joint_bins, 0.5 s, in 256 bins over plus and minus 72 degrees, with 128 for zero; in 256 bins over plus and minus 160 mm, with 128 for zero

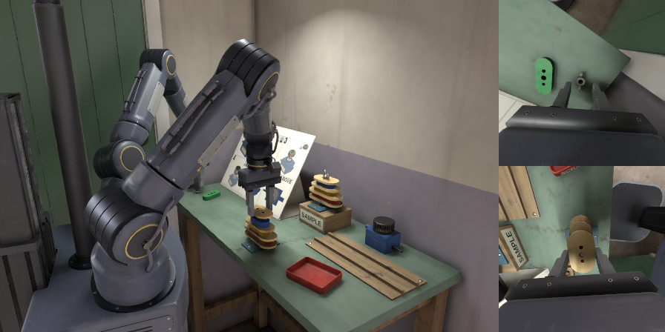R joints -24 50 21 93 -37 59 -35, 412 66 112, 0 0 -100, -98 -18 0, 49. L joints 31 30 -26 95 1 42 -17, 330 550 45, 0 0 -100, -59 81 0, 41. Torso joints 485. Base. Camera 68 -819 528, 32 90 -29, 94 -34 -2

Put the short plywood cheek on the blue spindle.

128 130 127 129 127 125 129 150 128 128 128 128 128 128 128 94 128 128 128 128
